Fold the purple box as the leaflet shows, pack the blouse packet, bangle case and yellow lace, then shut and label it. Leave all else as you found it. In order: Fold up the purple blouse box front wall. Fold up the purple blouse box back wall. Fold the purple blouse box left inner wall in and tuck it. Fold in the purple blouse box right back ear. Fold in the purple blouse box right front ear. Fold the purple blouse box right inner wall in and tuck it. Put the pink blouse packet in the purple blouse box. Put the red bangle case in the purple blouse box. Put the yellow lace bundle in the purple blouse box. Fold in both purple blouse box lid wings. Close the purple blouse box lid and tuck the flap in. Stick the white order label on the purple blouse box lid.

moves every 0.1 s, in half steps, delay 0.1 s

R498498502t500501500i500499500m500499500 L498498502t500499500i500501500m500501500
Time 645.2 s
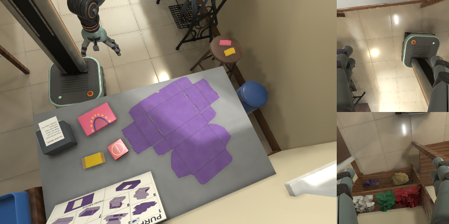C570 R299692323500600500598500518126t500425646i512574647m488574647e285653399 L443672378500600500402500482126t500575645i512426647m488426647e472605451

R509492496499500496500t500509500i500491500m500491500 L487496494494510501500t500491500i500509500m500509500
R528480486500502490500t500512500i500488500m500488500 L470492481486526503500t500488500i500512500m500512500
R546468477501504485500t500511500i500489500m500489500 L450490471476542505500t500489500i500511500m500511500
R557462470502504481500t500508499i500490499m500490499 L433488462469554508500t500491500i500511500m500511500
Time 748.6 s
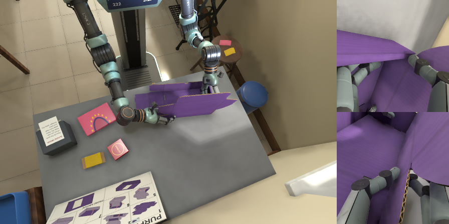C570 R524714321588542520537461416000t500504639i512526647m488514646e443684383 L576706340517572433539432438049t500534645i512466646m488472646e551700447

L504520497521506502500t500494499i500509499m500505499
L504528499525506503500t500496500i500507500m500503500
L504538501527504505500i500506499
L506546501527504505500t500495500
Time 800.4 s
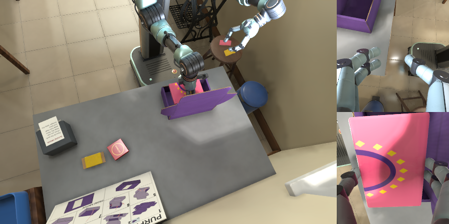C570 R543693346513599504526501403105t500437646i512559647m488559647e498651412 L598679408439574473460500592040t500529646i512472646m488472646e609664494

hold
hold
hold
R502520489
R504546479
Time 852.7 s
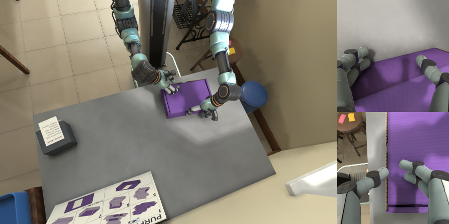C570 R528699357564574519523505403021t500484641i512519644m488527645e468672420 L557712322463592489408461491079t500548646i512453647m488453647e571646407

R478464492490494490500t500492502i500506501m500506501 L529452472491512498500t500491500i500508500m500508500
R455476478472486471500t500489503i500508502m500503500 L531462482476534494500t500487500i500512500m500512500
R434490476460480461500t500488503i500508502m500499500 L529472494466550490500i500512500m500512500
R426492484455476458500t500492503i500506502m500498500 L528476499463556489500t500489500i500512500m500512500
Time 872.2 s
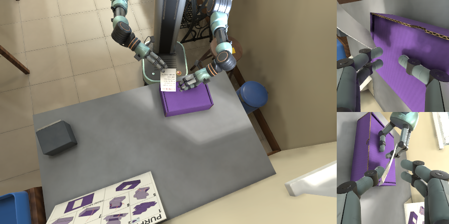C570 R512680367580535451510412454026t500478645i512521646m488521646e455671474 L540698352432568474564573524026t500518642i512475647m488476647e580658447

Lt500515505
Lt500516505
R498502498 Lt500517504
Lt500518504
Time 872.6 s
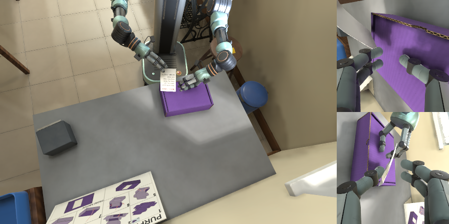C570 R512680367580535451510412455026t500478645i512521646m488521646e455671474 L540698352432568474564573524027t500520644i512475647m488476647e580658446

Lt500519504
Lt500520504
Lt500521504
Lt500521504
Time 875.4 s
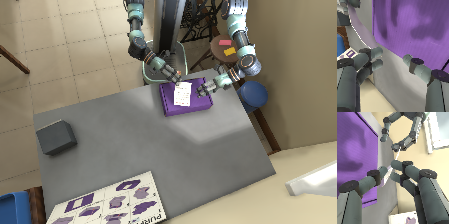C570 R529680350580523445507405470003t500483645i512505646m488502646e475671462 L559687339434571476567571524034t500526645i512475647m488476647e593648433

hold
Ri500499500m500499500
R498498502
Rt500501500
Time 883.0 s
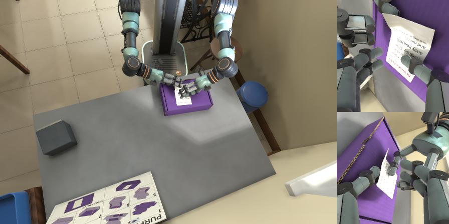C570 R531693354593534485528410467033t500470646i512520646m488520647e472662441 L540697342433570475566571523030t500522644i512475647m488476647e582650435

Rt500503500
R501502496t500504500
Rt500505500
Rt500505500 Lt500533503
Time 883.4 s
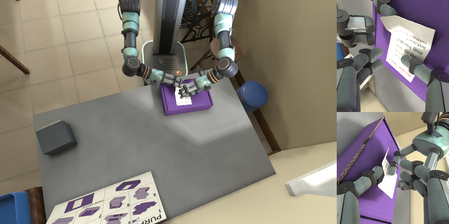C570 R531693354593534485528410467028t500475646i512520646m488520647e472662440 L540697342433570475566571523030t500523644i512475647m488476647e582649435

hold
hold
hold
R498502502
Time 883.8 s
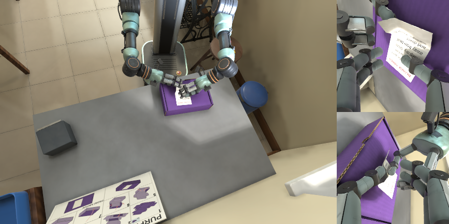C570 R531693353593534485528410467024t500479646i512520646m488520647e472662440 L540697342433570475566571523030t500523644i512475647m488476647e582649435

R495504507 Lt500534503
R493504507
R493502507
R496504509
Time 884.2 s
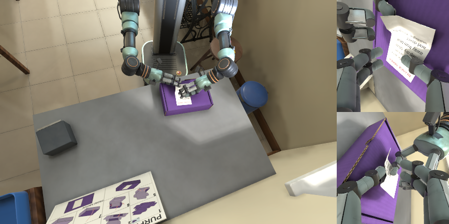C570 R530693355593534485528410467024t500479646i512520646m488520647e471663442 L540697342433570475566571523030t500523644i512475647m488476647e582649435

R495504507
R498502502
R500502500
Lt500534502
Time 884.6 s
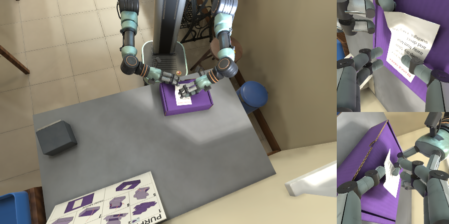C570 R529694357593534485528410467024t500479645i512520646m488520647e470664443 L540697342433570475566571523030t500523644i512475647m488476647e582649435

hold
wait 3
R502502498
hold
Lt500533503
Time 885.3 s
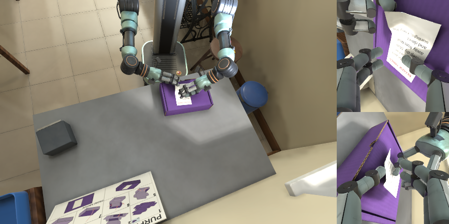C570 R529694357593534485528410467023t500479645i512520646m488520647e470664443 L540697342433570475566571523031t500524644i512475647m488476647e582649435

hold
Lt500532503
R498502500t500499500
R493502505
R487502509
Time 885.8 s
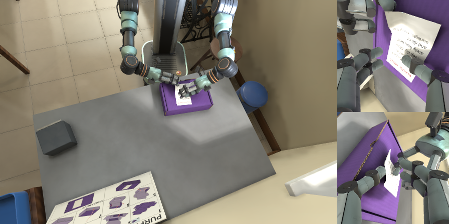C570 R528694357593534485528410467023t500479645i512520646m488520647e470664443 L540697342433570475566571523031t500524644i512475647m488476647e582649435

R485502509
R487500509
R489500508
R491500506 Lt500531503
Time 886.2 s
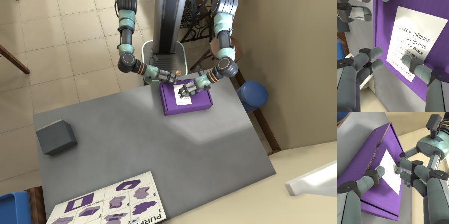C570 R525694359593534485528410467024t500479645i512520646m488520647e468665446 L540697342433570475566571523031t500524644i512475647m488476647e582649435

hold
hold
hold
R472486501t500492500i500509500m500509500 L505508507
R442470505t500496500i500504500m500505500 L506486509
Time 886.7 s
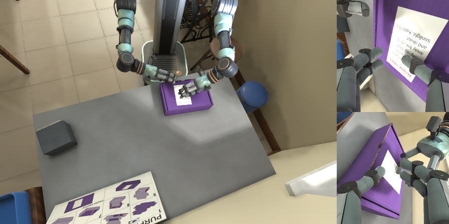C570 R524694360593534485528410467024t500478645i512520646m488520647e467665447 L540697342433570475566571523031t500523644i512475647m488476647e582649435

R432464509t500489500i500512500m500512500 L500484518
R438464514t500484500i500517500m500517500 L493492528t500519501
R438464516t500477500i500524500m500523500 L488504531t500512501
R439466512t500473500i500527500m500527500 L487518527t500505501
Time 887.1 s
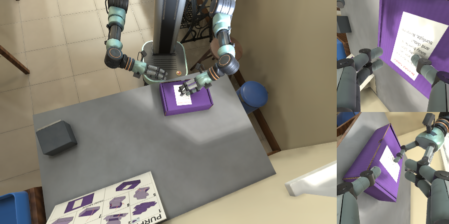C570 R510687361593534485528410467046t500468646i512531647m488531647e455665450 L540693344434571475567571523049t500542647i512475647m488476647e580652439

R439466510t500472500i500527500m500528500 L489538518t500500501
R441468510t500474500i500524500m500524500 L494552511t500498500
R462482505t500484500 L496548509t500501500
R487496498t500492500i500511499m500511499 L493532505t500506502
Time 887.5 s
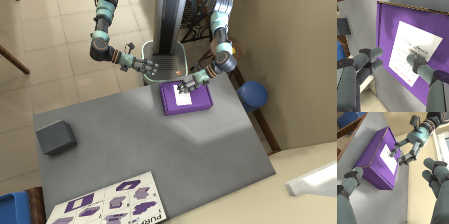C570 R497680364593535485528410467111t500435646i512563647m488563648e443662452 L539696347434571474567570523036t500529646i512475647m488476647e579654441

Rt500495499 L493506505t500510503
Rt500497499 L493484507
L494480520501502506500
L496484531500502510500
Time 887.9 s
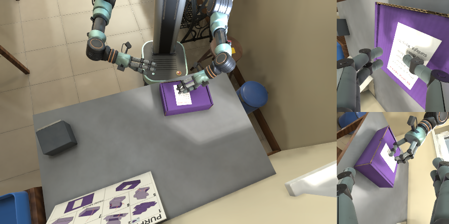C570 R495680363593534485528410467126t500425646i512574646m488574647e442661452 L538696348434571476567570524035t500528646i512475647m488476647e578655442

L498494533499502515500t500502500
L499506529499504515500t500495499
L501526518t500493498
L502538508t500493498
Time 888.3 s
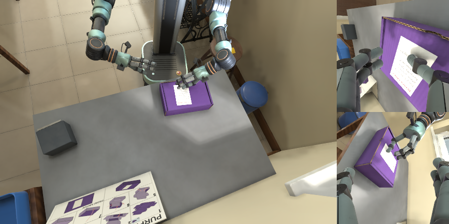C570 R495679364593534485528410467126t500425645i512574646m488574647e442661452 L536695354428565477561576522040t500532647i512475647m488476647e579659447

L499530504t500498499
L499520504t500504502
Lt500508503
Lt500511504
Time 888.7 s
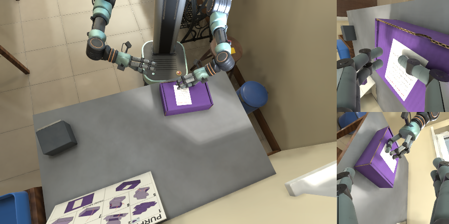C570 R495679364593534485528410467126t500425645i512574646m488574647e442661452 L537699354427564476561577521024t500517642i512475647m488476647e580659448

Lt500514505
Lt500516505
Lt500517505
L496512503t500519505
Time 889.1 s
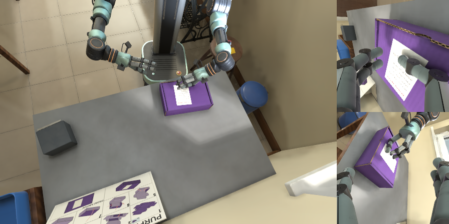C570 R495679364593534485528410467126t500425645i512574646m488574647e442661452 L537698354427564476561577521025t500517643i512475647m488476647e580659448

Lt500520505
R498498500 Lt500521505
Lt500522505
Lt500523504
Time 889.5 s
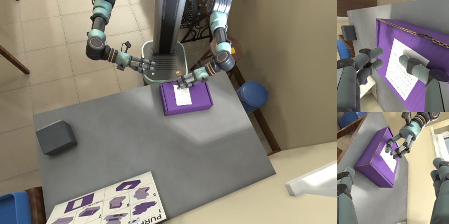C570 R495679364593534485528410467126t500425645i512574646m488574647e442661452 L537698354427564476561577521027t500519644i512475647m488476647e580659448

Lt500524504
Lt500525504
L499500504502500502500t500533502i500493500m500493500
R502500500 L503470504t500544499i500485500m500485500
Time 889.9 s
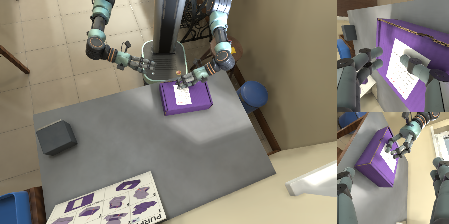C570 R495679364593534485528410467126t500425645i512574646m488574647e442661452 L537697354427564476560577521030t500522645i512475647m488476647e580659447

L520448517t500552493i500477500m500477500
L544438538500500502500t500554488i500473500m500473500
L559438552t500544485i500472500m500472500
L564436555t500520496i500474500m500474500
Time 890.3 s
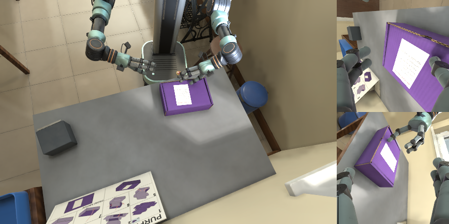C570 R495679363593534485528410467126t500425645i512574646m488574647e442661452 L542686359427564477560577522111t500578639i512451647m488451647e581661450

L559438554t500494507i500485500m500480499
L559438552t500485511i500488499m500488499
L546450540t500485508
L522476520
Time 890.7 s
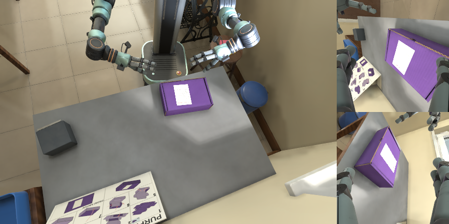C570 R495679364593534485528410467126t500425645i512574646m488574647e442661452 L555673370427563476560577522126t500581643i512428647m488427647e591665457

L505494505500502500500
hold
hold
hold
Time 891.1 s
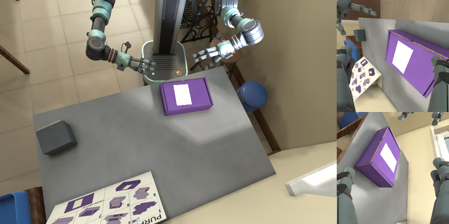C570 R495679363593534485528410467126t500425645i512574646m488574647e442661452 L557671371426564477560577522126t500575645i512426647m488426647e594666458

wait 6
L501498504
hold
hold
hold
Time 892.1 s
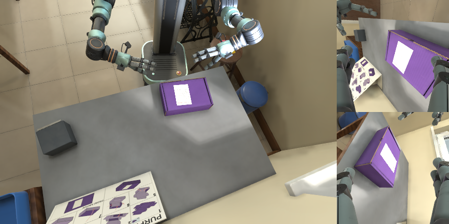C570 R495679364593534485528410467126t500425645i512574646m488574647e442661452 L557671372426564477560577522126t500575645i512426647m488426647e593666458

hold
hold
hold
hold
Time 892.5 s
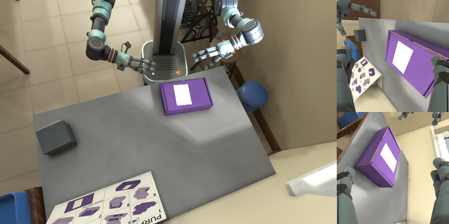C570 R495679364593534485528410467126t500425645i512574646m488574647e442661452 L557671372426564477560577522126t500575645i512426647m488426647e593666458

done
